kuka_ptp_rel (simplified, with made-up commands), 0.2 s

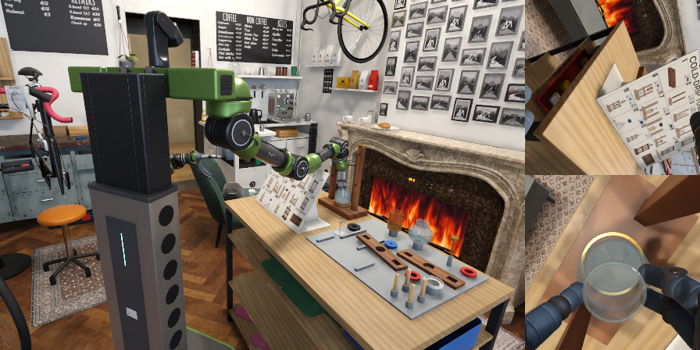R joints 20 56 47 7 -63 154, 787 -485 136, 0 -17 -99, -100 -3 1, 41, tips 0 -29 145, 12 29 147, -12 30 147. L joints 23 11 98 103 -86 86, 610 196 183, 57 -72 -40, -10 -54 84, 126, tips 0 75 145, 12 -74 147, -12 -74 147. Torso joints 576. Base. Camera -728 -709 657, 87 39 -31, 42 -91 2

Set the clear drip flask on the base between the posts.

R: PTP_REL {A1 0.00, A2 0.02, A3 -0.06, A4 0.01, A5 0.04, A6 -0.01}
R: GRIP(26.7)
